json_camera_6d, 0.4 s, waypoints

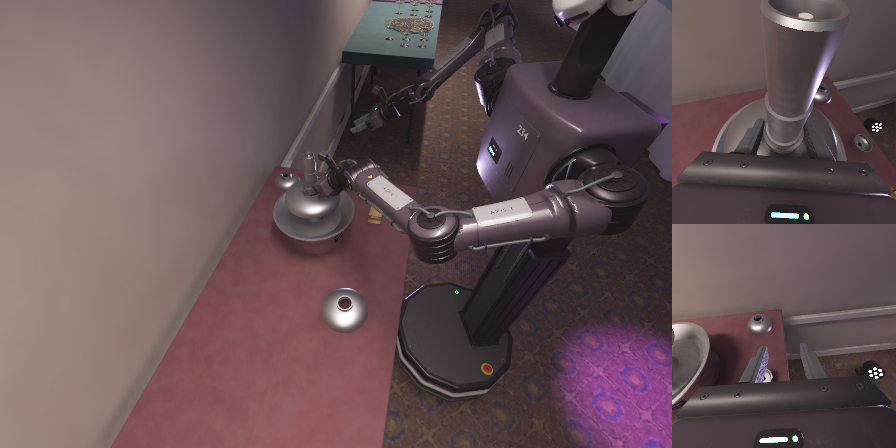R 77 -382 1302, -78 22 59, 28 -72 63, 46. L -79 -124 1101, -63 8 77, 57 -62 54, 55. Base. Camera 984, -2 -66 -75
{"right": {"position": [0.077, -0.382, 1.302], "rotation": [-0.567, -0.654, -0.501, 0.276, -0.724, 0.632], "gripper": 0.046}, "left": {"position": [-0.079, -0.124, 1.101], "rotation": [-0.517, -0.782, -0.348, 0.574, -0.618, 0.537], "gripper": 0.055}, "base": [0.000, 0.000, 0.000]}

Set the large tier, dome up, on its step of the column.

{"right": {"position": [0.077, -0.382, 1.302], "rotation": [-0.567, -0.653, -0.501, 0.276, -0.724, 0.632], "gripper": 0.046}, "left": {"position": [-0.079, -0.105, 1.122], "rotation": [-0.516, -0.783, -0.348, 0.574, -0.618, 0.537], "gripper": 0.046}, "base": [0.000, 0.000, 0.000]}
